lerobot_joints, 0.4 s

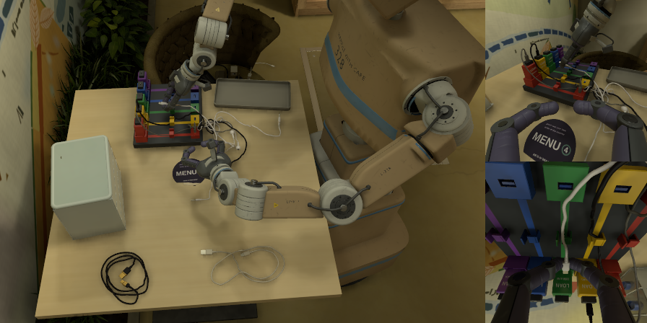R joints 108 18 -124 87 -58 -18 84, 574 -243 68, 54 -15 -83, 27 96 0, 4, tips 0 -11 145, 0 10 146. L joints 61 12 -47 52 -56 16 118, 535 -30 104, 16 -94 -31, -99 -17 0, 18, tips 0 17 130, 0 -17 131. Torso joints 398. Base. Camera 685 729 1124, -20 -53 -82, -94 34 1
{"right_j1.pos": 107.9, "right_j2.pos": 17.7, "right_j3.pos": -124.2, "right_j4.pos": 86.5, "right_j5.pos": -57.7, "right_j6.pos": -18.3, "right_j7.pos": 84.1, "right_grip.pos": 3, "right_thumb_x.pos": 0.0, "right_thumb_y.pos": -10.6, "right_thumb_z.pos": 144.9, "right_index_x.pos": 0.0, "right_index_y.pos": 9.6, "right_index_z.pos": 145.8, "left_j1.pos": 61.1, "left_j2.pos": 11.6, "left_j3.pos": -47.4, "left_j4.pos": 52.2, "left_j5.pos": -55.9, "left_j6.pos": 16.5, "left_j7.pos": 118.1, "left_grip.pos": 14, "left_thumb_x.pos": 0.0, "left_thumb_y.pos": 17.2, "left_thumb_z.pos": 129.9, "left_index_x.pos": 0.0, "left_index_y.pos": -17.0, "left_index_z.pos": 130.6, "t1.pos": 398.1, "forward.pos": 0.0, "left.pos": 0.0, "turn_left.pos": 0.0}

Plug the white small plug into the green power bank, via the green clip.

{"right_j1.pos": 107.1, "right_j2.pos": 18.3, "right_j3.pos": -123.4, "right_j4.pos": 86.1, "right_j5.pos": -57.8, "right_j6.pos": -18.5, "right_j7.pos": 86.5, "right_grip.pos": 0, "right_thumb_x.pos": 0.0, "right_thumb_y.pos": 24.5, "right_thumb_z.pos": 120.8, "right_index_x.pos": 0.0, "right_index_y.pos": -39.2, "right_index_z.pos": 99.9, "left_j1.pos": 61.1, "left_j2.pos": 11.6, "left_j3.pos": -47.4, "left_j4.pos": 52.1, "left_j5.pos": -55.9, "left_j6.pos": 16.6, "left_j7.pos": 118.1, "left_grip.pos": 14, "left_thumb_x.pos": 0.0, "left_thumb_y.pos": 17.1, "left_thumb_z.pos": 129.9, "left_index_x.pos": 0.0, "left_index_y.pos": -18.0, "left_index_z.pos": 130.7, "t1.pos": 398.1, "forward.pos": 0.0, "left.pos": -0.1, "turn_left.pos": 0.0}
